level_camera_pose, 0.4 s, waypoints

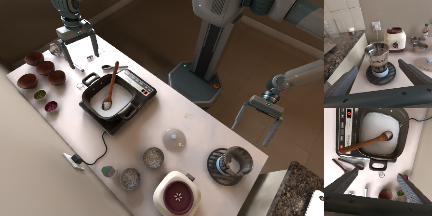R -362 594 565, -11 99 -13, -65 -17 -74, 122. L 392 686 223, -48 41 -78, -85 1 53, 128. Camera 867, 1 89 46, 100 -1 0
R410648391489599487435483426122 L598672306452541422415501553128

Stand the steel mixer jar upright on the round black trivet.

R409648391489598487435483426122 L602665313452541423415501553128
